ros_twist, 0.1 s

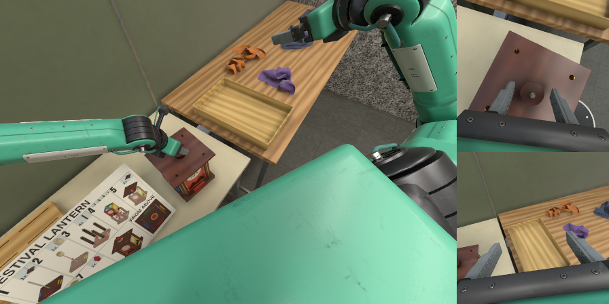R 470 -400 593, 85 0 -53, 14 -97 22, 110. L 525 -42 250, 25 -35 -90, -83 -56 -1, 60. Base. Camera 117 -35 799, 47 -25 -84, -46 -89 0

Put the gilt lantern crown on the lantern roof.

right_twist: {linear: {x: 0.000, y: 0.000, z: 0.000}, angular: {x: 0.00, y: 0.00, z: 0.00}}
right_gripper: {position: 0.110}
left_twist: {linear: {x: -0.030, y: 0.029, z: 0.183}, angular: {x: 0.00, y: 0.00, z: 0.00}}
left_gripper: {position: 0.060}
cmd_vel: {linear: {x: 0.000, y: 0.000}, angular: {z: 0.00}}
